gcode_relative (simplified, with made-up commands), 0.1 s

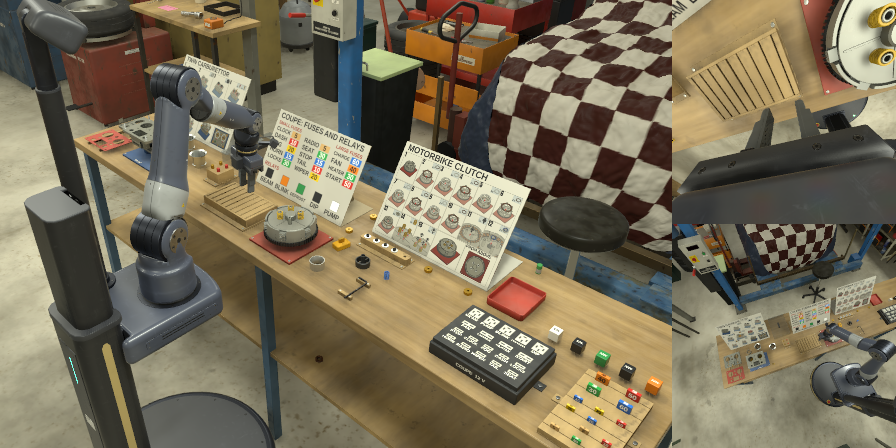R 454 153 143, 0 11 -99, -11 -99 -10, 34. Base. Camera -565 -1216 1099, 60 58 -55, 70 -72 0

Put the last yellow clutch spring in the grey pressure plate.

G91 G1 X-1.7 Y28.4 Z1.1 A0.8 B-1.0 C5.8 S33.9
